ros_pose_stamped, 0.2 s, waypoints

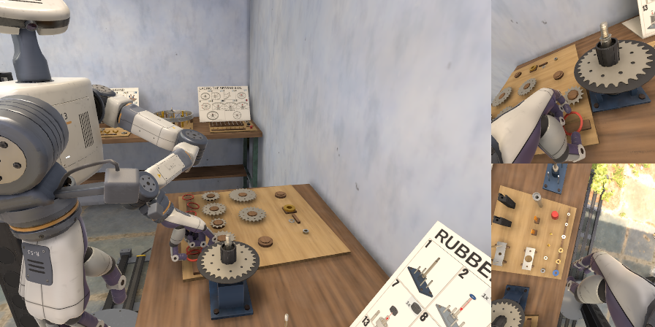R 451 -430 240, 15 68 -72, -12 -71 -69, 30, tips 23 57 117, 21 102 126, 4 103 125, -12 104 121, -28 102 103. L 463 -128 42, 11 -18 -98, -85 -53 0, 23, tips 16 -21 106, 17 -73 107, 6 -44 66, -10 -41 59, -22 -41 54. Base. Camera 640 -706 526, -8 93 -36, 100 9 0
right_pose: {position: {x: 0.4510, y: -0.4298, z: 0.2396}, orientation: {x: -0.924, y: 0.085, z: -0.045, w: 0.369}}
right_gripper: {position: 0.0304}
right_thumb: {thumb_x: 0.0231, thumb_y: 0.0569, thumb_z: 0.1166}
right_index: {index_x: 0.0210, index_y: 0.1015, index_z: 0.1256}
right_middle: {middle_x: 0.0044, middle_y: 0.1032, middle_z: 0.1251}
right_ring: {ring_x: -0.0120, ring_y: 0.1040, ring_z: 0.1214}
right_little: {little_x: -0.0281, little_y: 0.1023, little_z: 0.1033}
left_pose: {position: {x: 0.4634, y: -0.1277, z: 0.0416}, orientation: {x: 0.869, y: -0.483, z: 0.091, w: 0.051}}
left_gripper: {position: 0.0226}
left_thumb: {thumb_x: 0.0161, thumb_y: -0.0209, thumb_z: 0.1062}
left_index: {index_x: 0.0165, index_y: -0.0732, index_z: 0.1071}
left_middle: {middle_x: 0.0062, middle_y: -0.0437, middle_z: 0.0664}
left_ring: {ring_x: -0.0096, ring_y: -0.0411, ring_z: 0.0593}
left_little: {little_x: -0.0216, little_y: -0.0409, little_z: 0.0537}
base: {forward: 0.0000, left: 0.0000, turn_left: 0.000}

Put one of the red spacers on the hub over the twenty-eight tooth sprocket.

right_pose: {position: {x: 0.4508, y: -0.4293, z: 0.2399}, orientation: {x: -0.924, y: 0.084, z: -0.045, w: 0.369}}
right_gripper: {position: 0.0311}
right_index: {index_x: 0.0211, index_y: 0.1026, index_z: 0.1250}
right_middle: {middle_x: 0.0044, middle_y: 0.1030, middle_z: 0.1252}
right_ring: {ring_x: -0.0120, ring_y: 0.1041, ring_z: 0.1214}
left_pose: {position: {x: 0.4647, y: -0.1293, z: 0.1547}, orientation: {x: 0.760, y: -0.641, z: 0.074, w: 0.075}}
left_gripper: {position: 0.0076}
left_thumb: {thumb_x: 0.0164, thumb_y: -0.0231, thumb_z: 0.1060}
left_index: {index_x: 0.0163, index_y: -0.0711, index_z: 0.1068}
left_middle: {middle_x: 0.0062, middle_y: -0.0438, middle_z: 0.0663}
left_ring: {ring_x: -0.0097, ring_y: -0.0411, ring_z: 0.0592}
left_little: {little_x: -0.0210, little_y: -0.0401, little_z: 0.0544}
base: {forward: -0.0002, left: 0.0004, turn_left: 0.000}
